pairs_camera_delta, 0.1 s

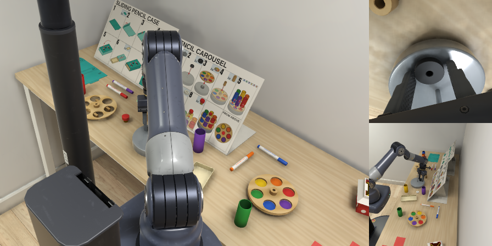R -116 13 1336, -4 88 48, 99 -4 15, 47. Base. Camera 907, 7 -77 -63

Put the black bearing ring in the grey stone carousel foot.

position x=+0 y=-2 z=+0 rotation rx=-5.0 ry=+0.2 rz=-0.9 | base forward=+0 left=+0 turn_left=+0.0
